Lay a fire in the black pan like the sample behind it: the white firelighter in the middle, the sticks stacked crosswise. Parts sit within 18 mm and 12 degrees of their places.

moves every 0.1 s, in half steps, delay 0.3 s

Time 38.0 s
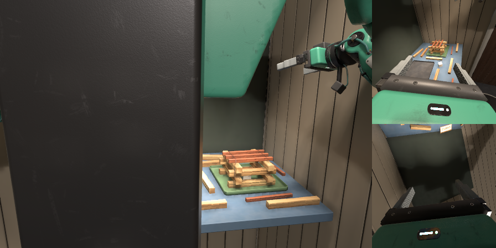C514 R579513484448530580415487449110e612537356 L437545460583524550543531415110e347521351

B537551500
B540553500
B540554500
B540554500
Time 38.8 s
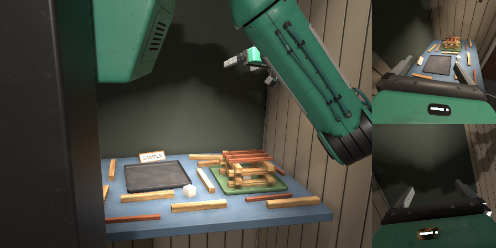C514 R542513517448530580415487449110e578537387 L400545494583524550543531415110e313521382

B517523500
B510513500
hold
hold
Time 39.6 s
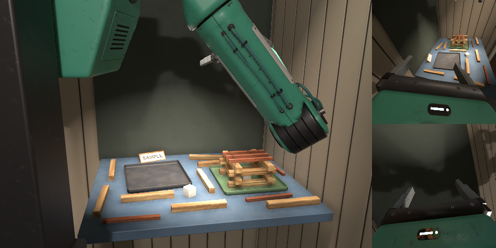C514 R525513531448530580415487449110e559537403 L383545508583524550542531415110e294521398

hold
L501498496
hold
hold
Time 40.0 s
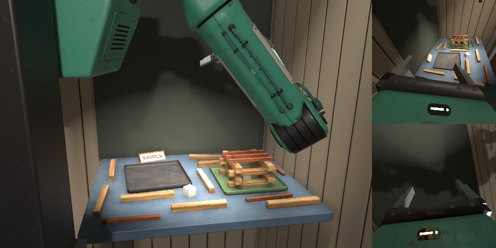C514 R525513532448530580415487449110e559537404 L383545508583524550543531415110e294521399

hold
R499504498 L499504498
R499512498e501514502 L499512498e501514502
R499524498e501528502 L499524498e499528502
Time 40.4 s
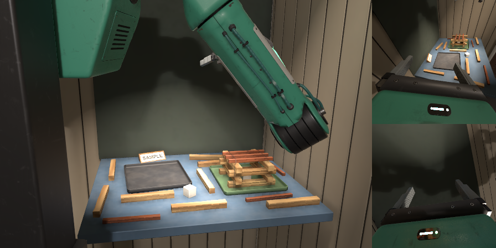C514 R525513532448530580415487449110e559537404 L383545508583524550543531415110e294521398

R499534498e501540504 L499534498e499538502
R499542498e498544501 L499544498e502544501
R499552498e497546497 L499552498e506550498
R499552496e497546497 L499552498e506550498
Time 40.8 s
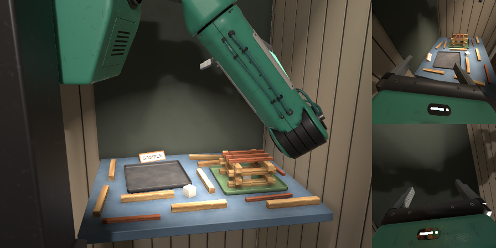C514 R525517532448530580415487449110e559540404 L383549508583524550543531415110e294524398

R499546496e498544501 L499544498e502546501
R501540498e501542502 L501540498e501544502
R501536498e501542504 L499538498e499540502
R499538498e501542502 L499540498e499542502
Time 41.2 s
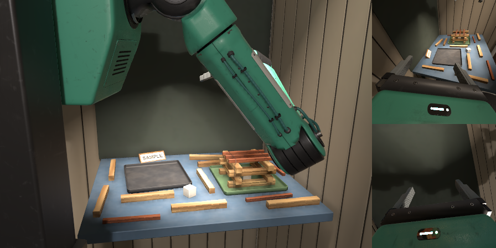C514 R525528532448530580415487449110e558549403 L383560508583524550543531415110e295534398

R499538498e501542502 L499538498e499542502
R499542498e501542502 L499540498e501544502
R499542498e500544500 L499542498e501544502
R499540496e501544502 L499542498e499542502
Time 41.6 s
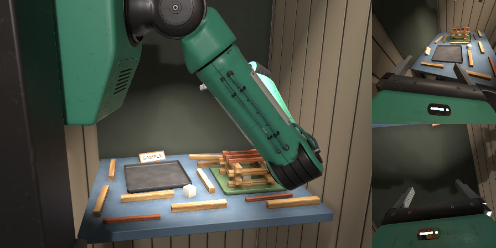C514 R525536532448530580415487449110e558558403 L383568508583524550543531415110e295543398

R499542498e498544501 L501544498e501544502
R499540498e501542502 L499540498e501542502
R499540498e501542502 L499538498e499542502
R501538498e501542502 L499538498e499542502
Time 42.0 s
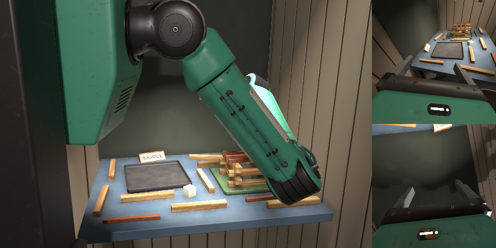C514 R525545532448530580415487449110e558567403 L383577508583524550543531415110e295552398

R501540498e501542502 L501540498e501542502
R499540498e501542502 L499542498e500542500
R499540498e501542502 L499540498e501542502
R499536498e501542502 L499538498e499540502
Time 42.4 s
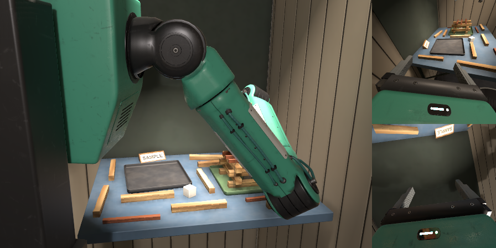C514 R525554532448530580415487449110e558575403 L383586508583524550543531415110e295561398

R499530498e504540505 L499530498e495536504
R499520496e504530505 L499520498e493526504
hold
R501500498
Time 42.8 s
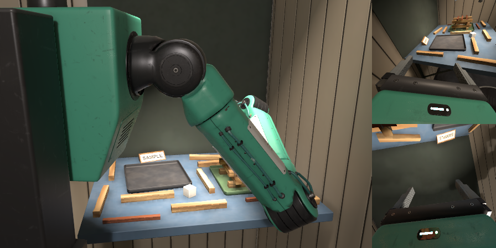C514 R525563532448530580415487449110e558584403 L383595508583524550543531415110e295569398

hold
hold
hold
hold
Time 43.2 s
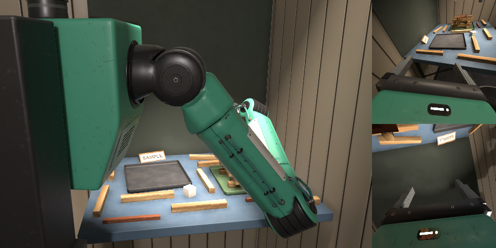C514 R525564532448530580415487449110e559588404 L383596508583524550543531415110e294572399

R495500497
R482504497497496497500
R464508497493492496500e514488515
R447514496490488492500e522480521
R433522490484484488500e528476526
